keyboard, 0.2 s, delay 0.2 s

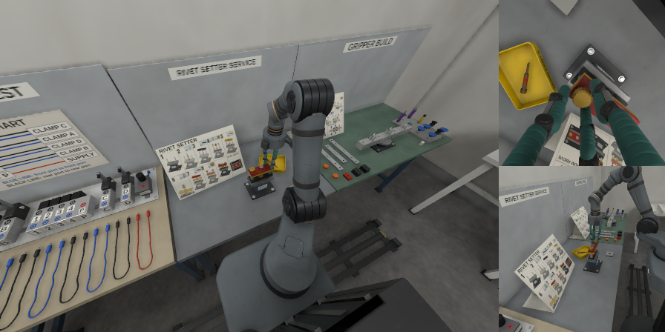R 106 627 568, 0 100 1, 30 1 -96, 35. Camera 823, 0 75 66, 100 0 0

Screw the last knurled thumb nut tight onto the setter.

> q8 x18
